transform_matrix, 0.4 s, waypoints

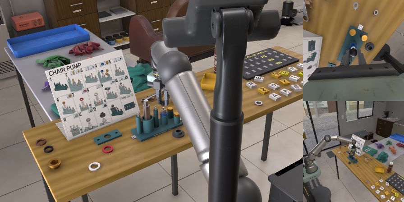R 652 -165 119, -1 0 -100, -87 -49 0, 22. Base. Camera -423 479 861, 76 -41 -51, -51 -86 -6
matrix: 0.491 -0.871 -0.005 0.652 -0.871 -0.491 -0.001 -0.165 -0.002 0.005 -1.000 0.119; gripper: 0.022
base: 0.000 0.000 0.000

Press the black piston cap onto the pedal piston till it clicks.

matrix: 0.491 -0.871 -0.005 0.652 -0.871 -0.491 -0.001 -0.165 -0.001 0.005 -1.000 0.094; gripper: 0.000
